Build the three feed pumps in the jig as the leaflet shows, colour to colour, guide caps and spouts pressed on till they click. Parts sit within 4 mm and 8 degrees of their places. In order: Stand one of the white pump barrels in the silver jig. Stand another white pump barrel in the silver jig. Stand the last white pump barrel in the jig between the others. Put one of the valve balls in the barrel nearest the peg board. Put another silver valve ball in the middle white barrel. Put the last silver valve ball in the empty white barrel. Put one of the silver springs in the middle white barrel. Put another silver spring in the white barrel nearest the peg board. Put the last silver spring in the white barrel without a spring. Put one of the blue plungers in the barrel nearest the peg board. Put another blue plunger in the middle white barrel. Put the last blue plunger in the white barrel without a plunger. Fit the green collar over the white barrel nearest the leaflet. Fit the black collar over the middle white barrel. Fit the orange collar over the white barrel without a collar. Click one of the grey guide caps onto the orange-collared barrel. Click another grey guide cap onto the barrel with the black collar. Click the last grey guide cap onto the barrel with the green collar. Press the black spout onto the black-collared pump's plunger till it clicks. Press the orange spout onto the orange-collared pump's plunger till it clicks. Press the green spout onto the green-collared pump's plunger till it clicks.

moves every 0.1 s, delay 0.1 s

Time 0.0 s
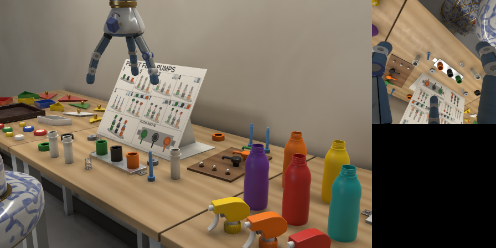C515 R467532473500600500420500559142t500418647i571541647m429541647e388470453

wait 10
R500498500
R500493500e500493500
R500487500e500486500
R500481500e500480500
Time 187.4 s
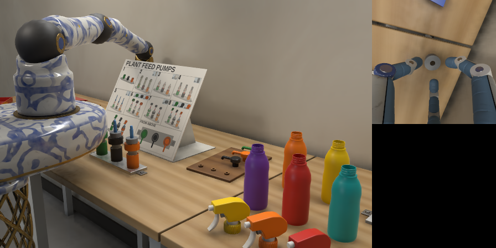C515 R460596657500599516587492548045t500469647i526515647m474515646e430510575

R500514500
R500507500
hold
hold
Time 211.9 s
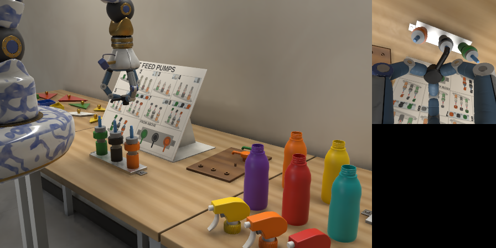C515 R455559527501600500442501581024t500479631i517509632m483509632e412435496

R490512501
hold
hold
hold
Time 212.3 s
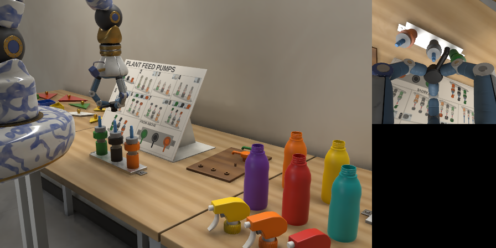C515 R449563528500600500436500577024t500479631i517509632m483509632e412435497

R501510501501500500500
R501519501502500500500
R501519501
R500514501
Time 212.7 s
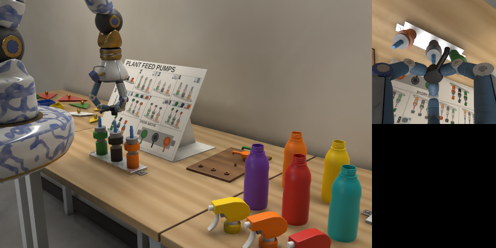C515 R449567528500600501436499577024t500479631i517509632m483509632e414436500

R499512500501500499500i488492492
R500513500
R500513499e507506511
R500514499e507507511
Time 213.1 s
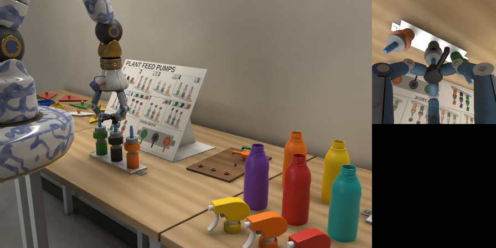C515 R449572528501600502436499577024t500479631i517509632m483509632e418439504

R500517500t500512494i483491488m518491488
R499519500t500515492i479489485m522488484
R499518500t500518491i475486482m526486480
Rt500519492i475486483m526485481
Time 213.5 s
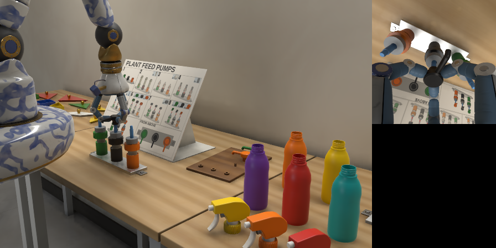C515 R449575528501600502436499577022t500480626i516509626m483510627e419440506

hold
Rt500518494
hold
R499508500
R499502500
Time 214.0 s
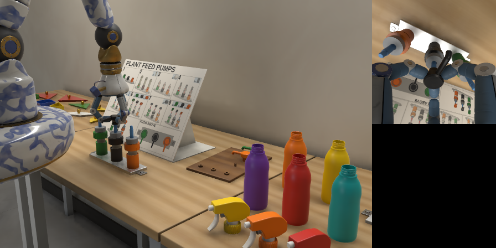C515 R449576528501600503436499577022t500481625i516509625m483510626e419440506

R500500501
R500498500t500519491i474485481m527484479
hold
R499501500500500501500
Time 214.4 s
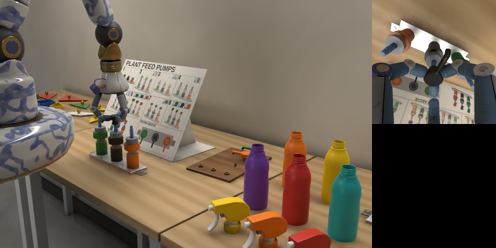C515 R449574528501600502436499577022t500480629i516509629m483510629e418439505

Rt500518489i476486480m525486479
Rt500516490i477487482m524487481
Rt500512494i482490488m518490488
R500501500t500504498i493496497m507496497
Rt500499500i499500500m501500500
R500501500i500500499m500500499
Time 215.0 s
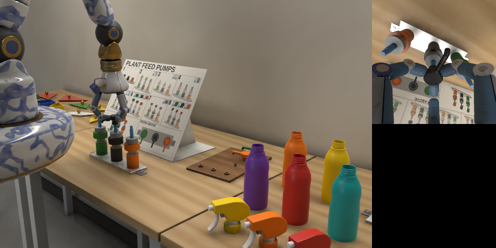C515 R449574528500600502436499577023t500479630i516509630m483510631e418439505

Rt500499500i500500499m500500499
Rt500498500i501501500m499501500
R500499500t500494501i505503501m496503501
R500491500t500493502i507505502m494504501
R501483500t500495502i507504502m494503501
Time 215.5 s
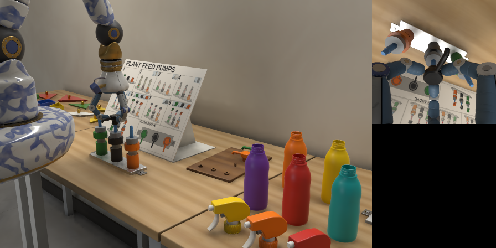C515 R449573528500600502436499577033t500474630i520511630m479512631e418439505

R508478499500502500500t500498501i504503501m497502501
R518479498500505500500t500500501i501501501
R534485496500510500500
R546493493500515500500i500500501
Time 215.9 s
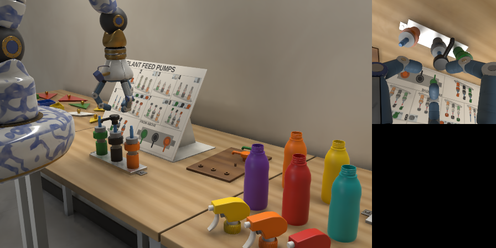C515 R452565528500600502439498579042t500471632i525514632m475514632e414436499

R550499493499518501500
R548503493499520500500
R544507493500520500500
R542509494500520500500e524516516
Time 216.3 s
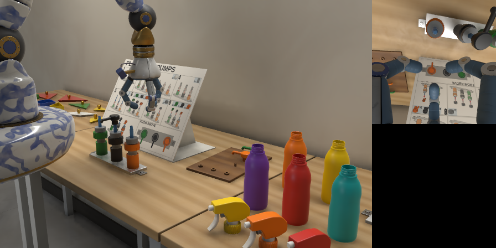C515 R474564524500600501464499593042t500471633i525515633m475515632e423440503

R540510495500520500500e523518516
R538511496500519499500
R536512495500519499500
R536513495500519499500
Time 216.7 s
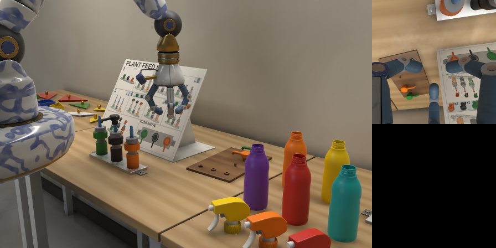C515 R491569522500600501492499600042t500471633i525515633m475515632e433448509

R535514497500520500500
R535514498500520500500
R536514498500519500500
R536515499500519499500
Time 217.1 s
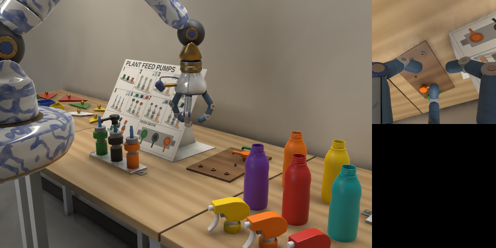C515 R504574520499600501517499599042t500471633i525515633m475515632e444457513

R536515501500520499500
R537516502500520500500
R539517504500519500500
R542519505500519499500
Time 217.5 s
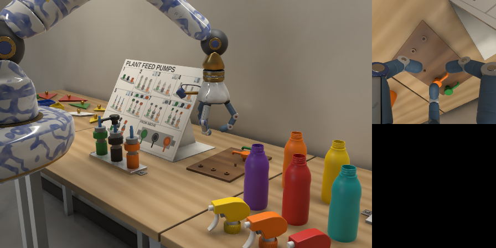C515 R522581520499600500548500588042t500471633i525515633m475515632e454470516

R544521508500520499500
R545522510500519499500
R537522509501514499500
R526519507501509499500
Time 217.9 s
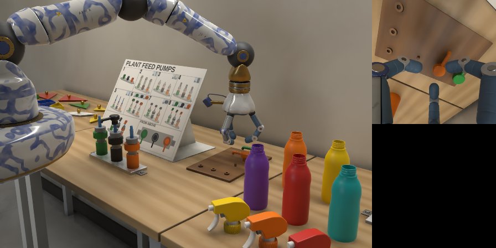C515 R538589523499600499568501574042t500471633i525515633m475515632e465491516

R513510504
R505503502
hold
hold
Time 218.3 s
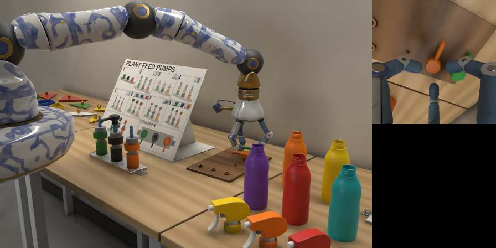C515 R545594525500600500573500568042t500471633i525515633m475515632e470502513

R500508499
R499515499
R499517499500501500500
R499513500
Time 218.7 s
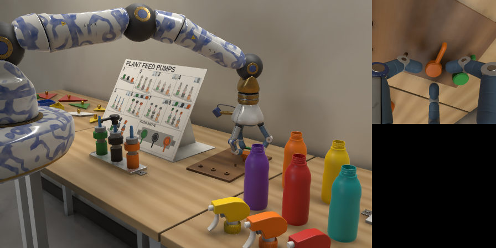C515 R545598525500600500573500568042t500471633i525515633m475515632e470504513

R500507500
hold
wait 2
Rt500505500i496497500m504497501
Rm508495501
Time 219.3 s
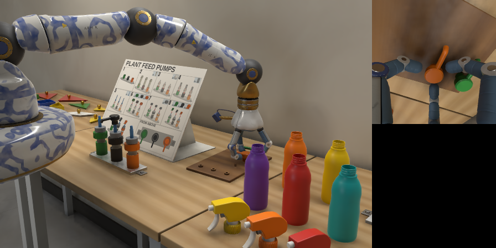C515 R545601525500600500574500567042t500471633i525515633m475515632e471506513

Rt500505500i495497500m504498500
Rt500503500i495498500m505497500
Rt500503500i495498500
Rt500503500
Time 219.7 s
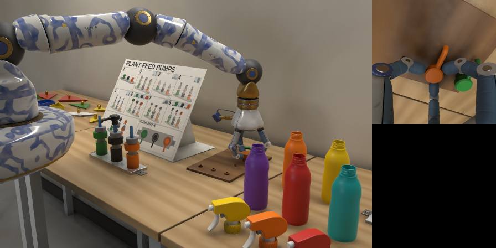C515 R545601525500600500574500567030t500477633i520511633m481511633e471506513

Rt500499500i499499499m501499499
Rt500507495i488493491m513493491
Rt500515489i478487482m522488481
Rt500518488i477487480m524487479
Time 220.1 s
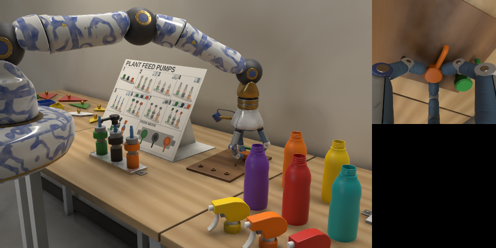C515 R545601525500600500574500567025t500478632i518510632m483510632e471506513

R500494500t500516490i479488484m521488483
R499484500t500514492i481489486m520489486
R495471499500496500500t500513492i482490487m519489487e491475507
R487459498500490500500i483491488m518490487
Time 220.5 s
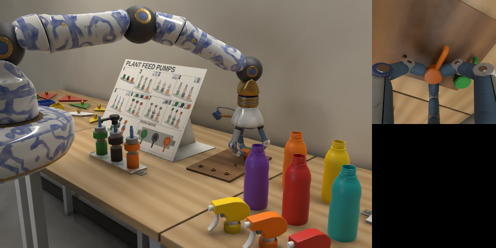C515 R545598525500600500574500567023t500479631i516509631m484509631e470504513

R479454497500485500500t500512493i484491489m517490488
R474454496499482500500t500511493i485491490m516491489
R470458496499480500500
R469463496499479501500t500511494i486492491m515492490
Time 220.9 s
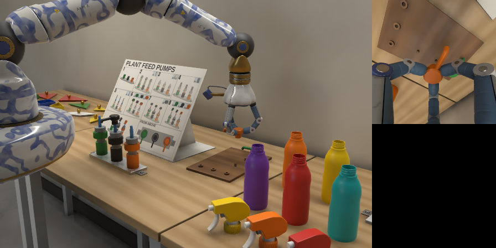C515 R537580524501600500560499580023t500479631i516509631m483509631e463484516

R468468495499480501500
R467472495500480501500
R465476495500480501500t500510494
R465480494499479501500i486493491m514492491
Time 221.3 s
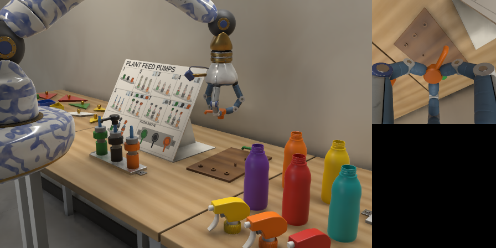C515 R525568522501600500538499593023t500479631i517509631m484509631e452466514

R464484494499480501500
R461487495499480501500
R460490494499480500500i487492492e473475490
R461493494499480500500e474478489
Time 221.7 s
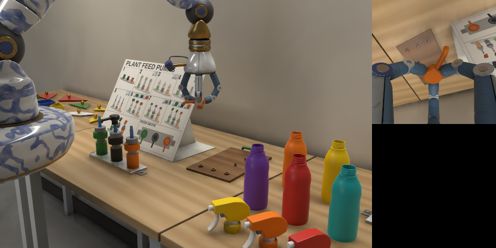C515 R508559520500600500506500600023t500478631i516509631m483509632e440452510

R460495494500480501500e475480487
R458497493500480501500i487493492m513492491
R456499493499480501500
R454500493499480501500
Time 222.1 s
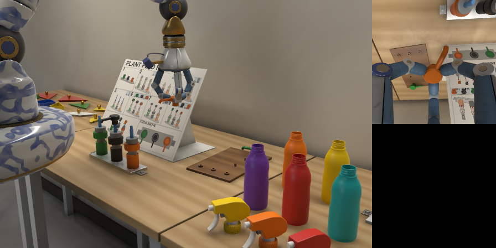C515 R491557517501600501476500597024t500478631i517509632m483509632e429443504

R452501493500481501500t500509494i488493492
R450504492500481500500
R457510493499484500500
R472516495499490501500
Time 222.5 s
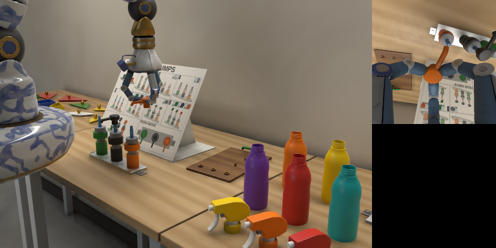C515 R473558515500600501453500588024t500478631i517509631m483509632e418436496

R486515498500495501500
R495508499500498501500
hold
R500499500t500510494i487492491
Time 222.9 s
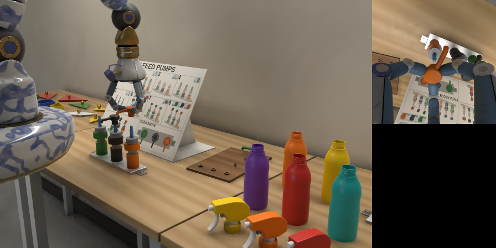C515 R462563513500600500441500581024t500478631i517509631m483509632e417436495

hold
R500505501500499500500
R500514502500498499500
R500519503500497499500
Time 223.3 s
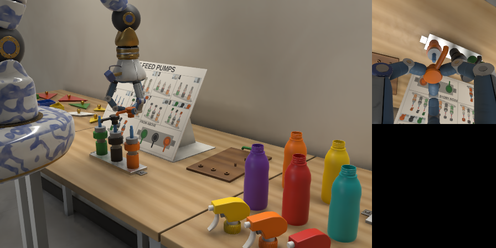C515 R462565514500600500440500580024t500478631i517509631m483509632e417436496

R500517502
R500514501
R500512500
R500512500
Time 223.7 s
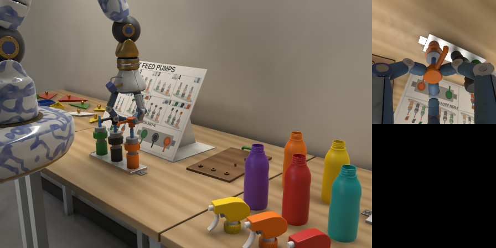C515 R463572514501600500439501579024t500478631i517509631m483509632e422439500

R499513500
R499516500t500511495i486492492m516491490
R500519500t500515493i480489486m521489485
R499519500500500501500t500519490i475486481m526486479
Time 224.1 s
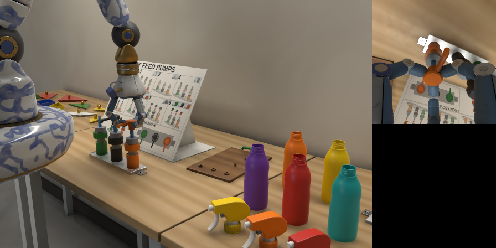C515 R463575514502600500439501579023t500479628i516509627m484509628e425441502

Rt500520491i475486482m527485480
R499516500
Ri475485484
hold
R499511500
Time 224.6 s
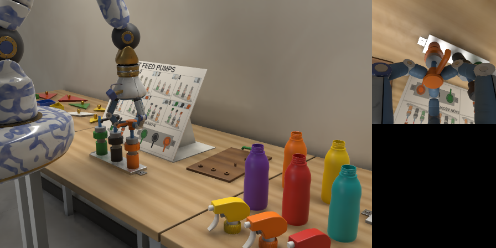C515 R463576514502600501439501579022t500480625i515509625m484509626e426441502

R499505500
R499500500
R499498500
R499499500t500520489i474485479m527484477
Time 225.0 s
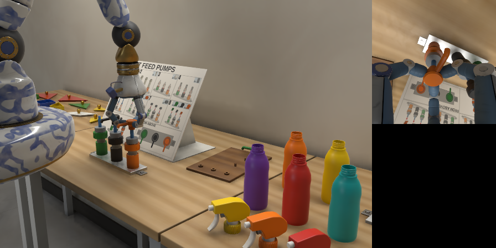C515 R462574514501600500439500579022t500480629i516509628m484509629e425441501

R500500500
Rt500517489i477487481m525486479
Rt500516491i479488484m523487482
Rt500514492i480489486m521488484
Rt500508496i489494494m512493493
R500500500t500500499i499499500m501499500
Rt500499500i499500500m501500500
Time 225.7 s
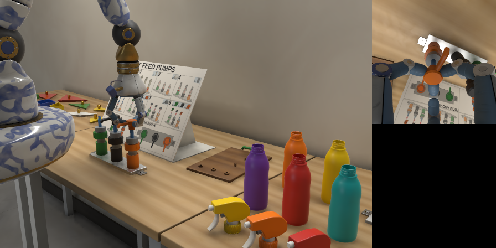C515 R462574514501600500439500579023t500479630i516509630m483509631e424440501

Rt500499499i500500499m500500499
Rt500499499i501501499m500501499
Rt500498499m499501499
R500495500t500494502i506504501m494504501
R500486500t500494502i508505502m492505501
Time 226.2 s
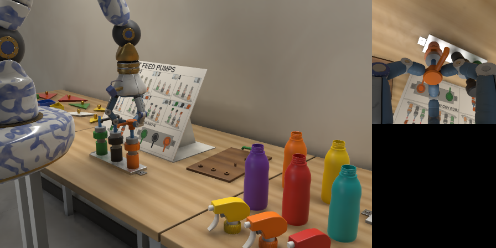C515 R462574514501600500439500579028t500476629i518510630m481510631e425440501

R502477501500503500500t500497502m494504501e482491492
R506471501500508500500i503502502m498502501e480490490
R511471502500513500500i501500501
R516475503500517500500t500500501
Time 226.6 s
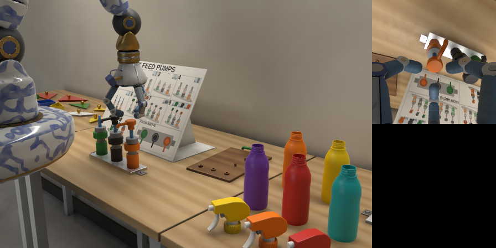C515 R464565515501600500443500582042t500471632i525515632m475515632e418437497

R519480504500519500500
R520484504500520500500
R520487504500520500500
R520488504500520501500
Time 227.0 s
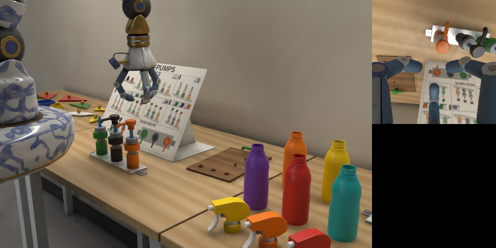C515 R471556516501600500467500594042t500471633i525515632m475515632e416436496

R520490504500519501500
R520492503500519500500
R519493503500520500500
R518493504500520500500
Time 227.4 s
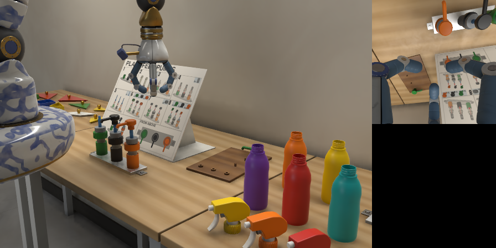C515 R479551517500600500495500600042t500471633i525515632m475515632e419438499

R519494503500520500500
R518495503500519499500
R518495503500519500500
R518496504500520500500
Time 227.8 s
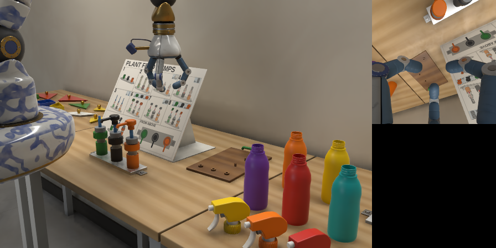C515 R487549518500600500524500597042t500471633i525515632m475515632e422440503

R518497504500520500500
R518498503500519500500e508509513
R518498503501519500500e508509513
R518500503500520500500
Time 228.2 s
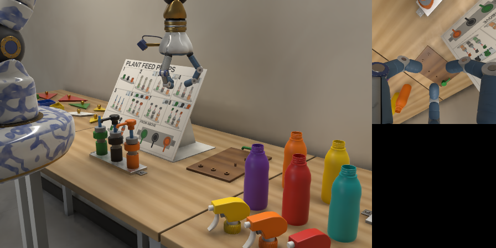C515 R495547520500600500551500586042t500471633i525514632m475515632e426443508

R517500503500520499500
R517501503500519499500
R517501503500519500500
R517502503500520500500
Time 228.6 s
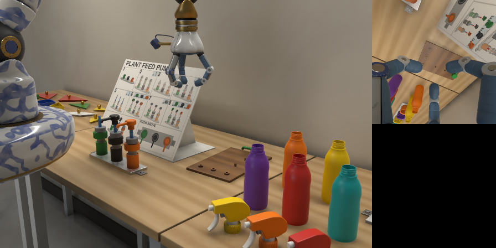C515 R502547521500600500573500568042t500471633i525514632m475515632e430448512

R517503503501520500500
R516504503501520500500
R517505503500519500500
R517505503500519500500
